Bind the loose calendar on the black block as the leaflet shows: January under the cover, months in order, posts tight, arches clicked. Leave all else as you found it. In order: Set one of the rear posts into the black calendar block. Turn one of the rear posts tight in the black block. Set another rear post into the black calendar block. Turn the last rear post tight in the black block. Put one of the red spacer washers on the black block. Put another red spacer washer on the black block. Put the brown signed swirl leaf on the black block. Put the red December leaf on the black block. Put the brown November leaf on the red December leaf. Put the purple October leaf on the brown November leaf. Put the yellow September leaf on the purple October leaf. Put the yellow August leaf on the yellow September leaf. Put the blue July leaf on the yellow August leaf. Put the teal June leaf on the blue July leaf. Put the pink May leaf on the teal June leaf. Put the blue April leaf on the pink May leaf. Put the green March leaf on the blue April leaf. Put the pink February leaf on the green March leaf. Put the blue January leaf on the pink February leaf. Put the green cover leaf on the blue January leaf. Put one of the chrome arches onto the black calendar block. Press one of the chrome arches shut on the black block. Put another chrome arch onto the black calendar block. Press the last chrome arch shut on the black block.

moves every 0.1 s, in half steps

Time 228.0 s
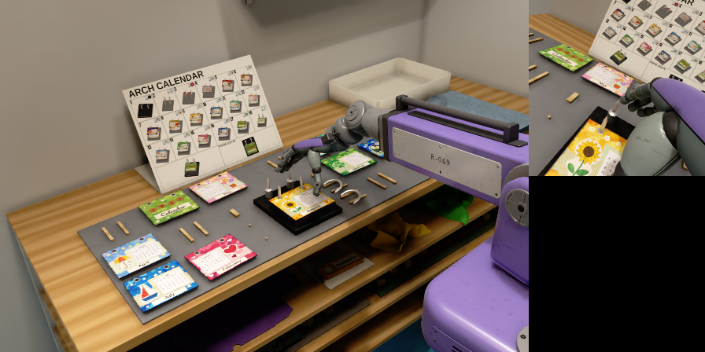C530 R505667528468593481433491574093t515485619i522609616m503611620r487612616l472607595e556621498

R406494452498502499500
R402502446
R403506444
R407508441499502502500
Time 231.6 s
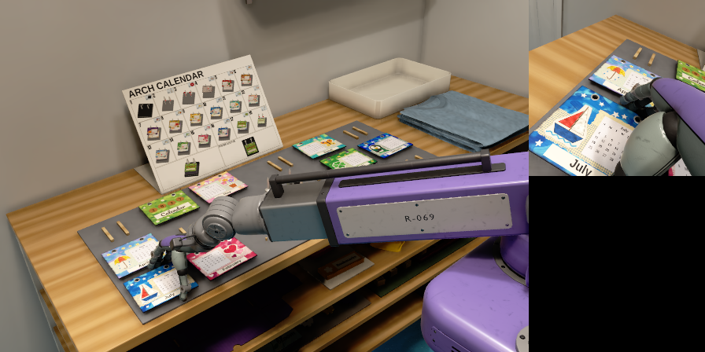C530 R434689468470593479437497577093t515485619i522609616m503611620r487612616l472607595e492638451

hold
R503498499
Rt500502501i500497501m501498501r500495502l500498501
Rt500506503i500494503m501494503r500492503l500495503
R502498501t500509502i500491504m500491503r500489503l500493505
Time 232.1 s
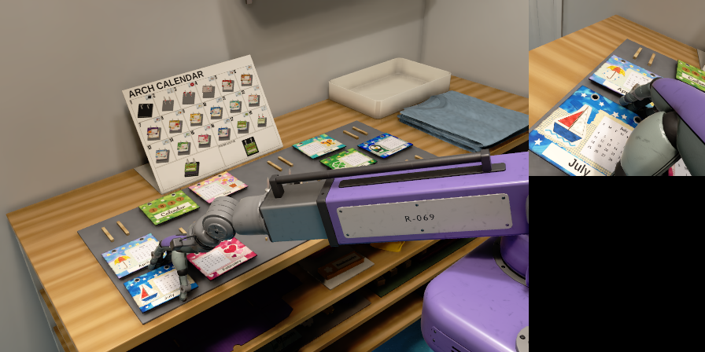C530 R434689468470593479437497577093t515486620i522607617m504609621r487609618l472605596e492638451

Rt500506501i500490504m500490502l500493505
Rt500500499i500495502m500499500r500503499l500497502
Rt499506502i499503499r500496501
Rt499510502m500499500
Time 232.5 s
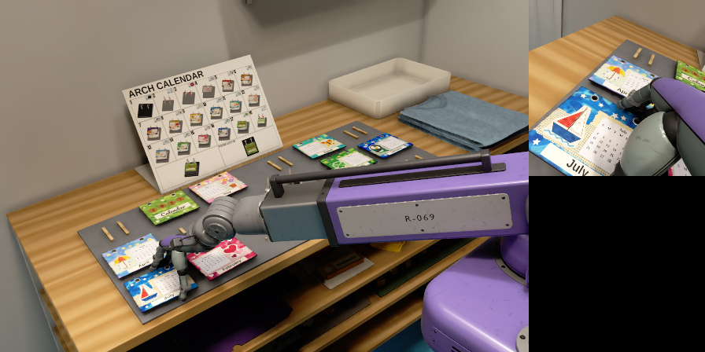C530 R434689468470593479437497577093t515487620i522601620m504607621r487607618l472599600e492638451

Rt499509502r500502499
Ri500498501m501495502r500494502l500499500
Rt497505501m501493502r500501499
hold
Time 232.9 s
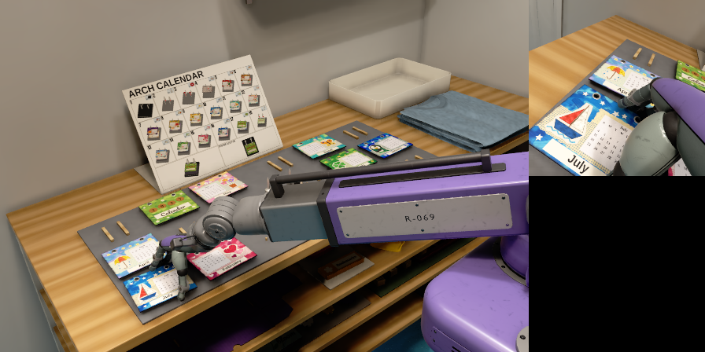C530 R434689468470593479437497577093t516490622i521603619m504609621r487608617l472598600e492638451

hold
R502486501t497505501r501501500
R504472505
R525460522t498504501r500503499
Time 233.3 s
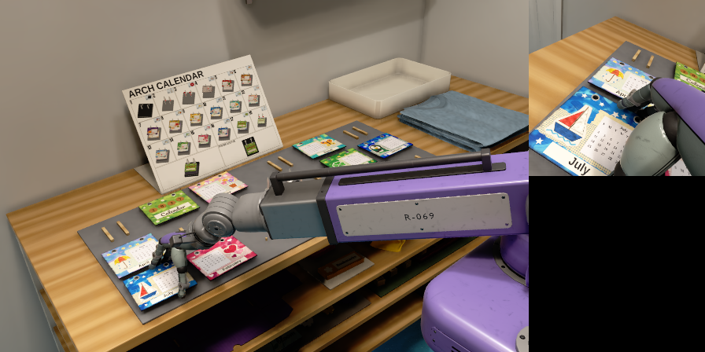C530 R434686468470593479437497578093t514490622i521601620m504609621r488610616l472598600e493635452

R548456542500498500500r500501500
R566458560499498502500
R576462568499498502500t500507501i500497501m500492502l500499501
R582466573r500498501
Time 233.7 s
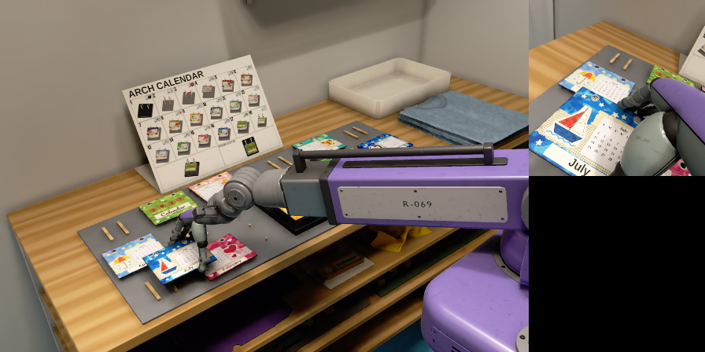C530 R446678480470593478436497577093t514489622i521601620m504609622r488611616l472598600e504628461

R584470572500498500500
R586472573
R585474570500498500500
R585476570500498500500
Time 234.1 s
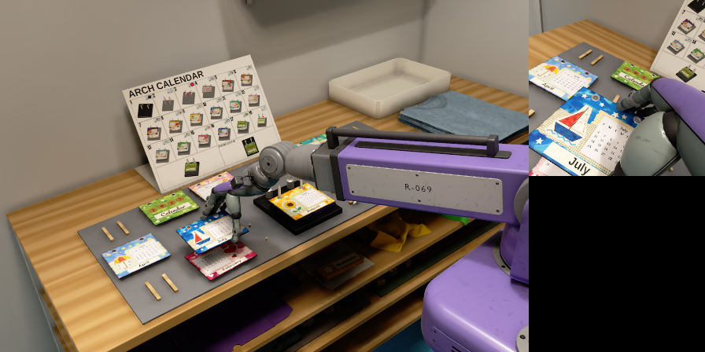C530 R464672495470593478435497576093t514490622i521599621m504609622r488610617l472598601e520624472

R588478570
R591480569500498500500
R591484569
R591486569500498500500
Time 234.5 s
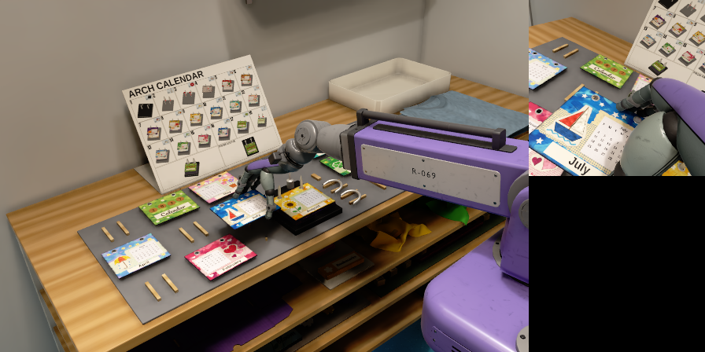C530 R482668509470593477434497575093t514490622i521599621m504609622r488610617l472598601e536621484

R590488566
R593492565
R593498565500498500500
R586508560
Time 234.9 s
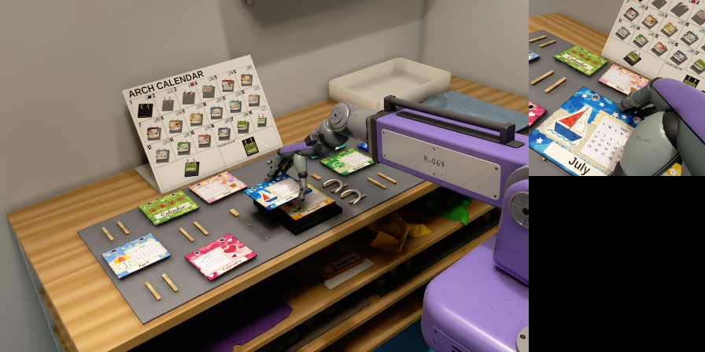C530 R501667523470592477433497574093t514490622i521599621m504609622r488610617l472598601e551619495

R579514552
R558512536
R536508523
R517504511t500506501i499500500m502492502r499498501
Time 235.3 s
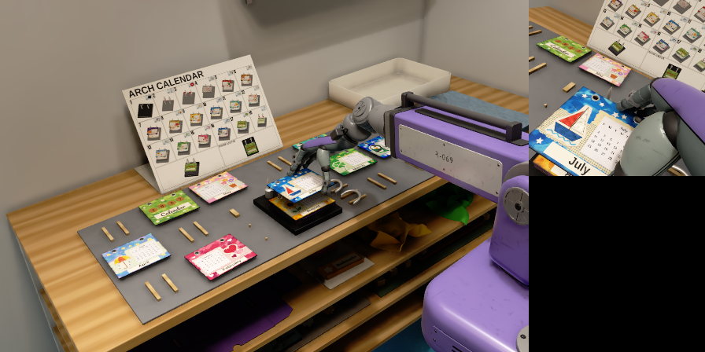C530 R514669531470592476432497574093t514490622i521599621m504609622r488610617l472598601e560622502

R505502503
hold
hold
R501498498500498500500
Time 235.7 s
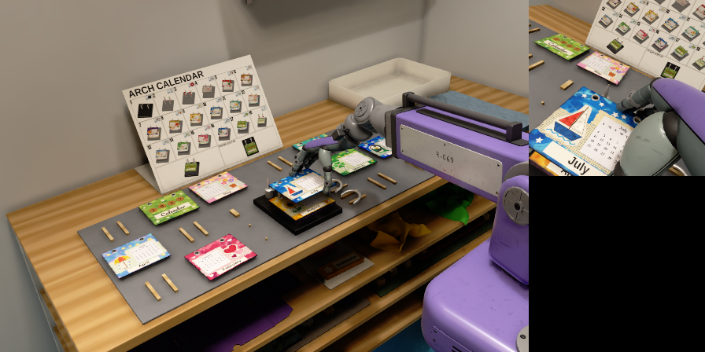C530 R514670532470592476433497574093t515490622i521599621m504609622r487609617l472597601e561622503

hold
hold
R499500502500502500500
R496500503t498506501m500491502r501498501
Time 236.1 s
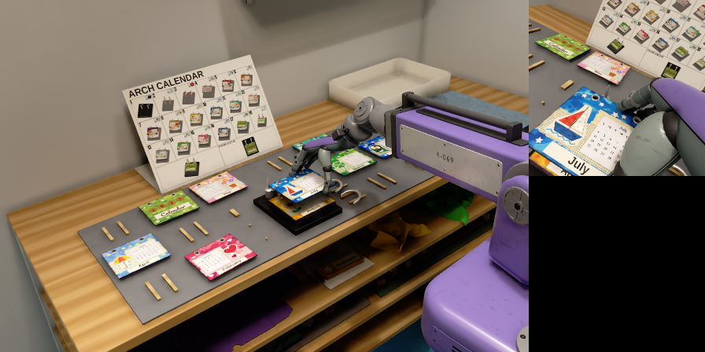C530 R514670532470592476432497574093t515490622i521599621m504609622r487609617l472597601e561622503

R497500501500502500500
hold
hold
R502504501
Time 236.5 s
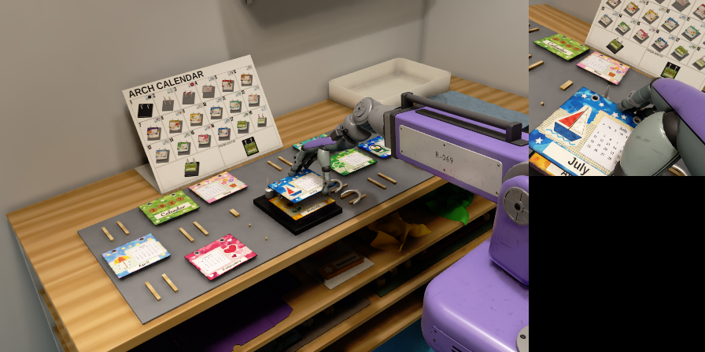C530 R514670532470592477433497574093t515490622i521599621m504609622r488609618l472597601e560622503

R502510501500502500500
R502514501
R501516498
R501524498
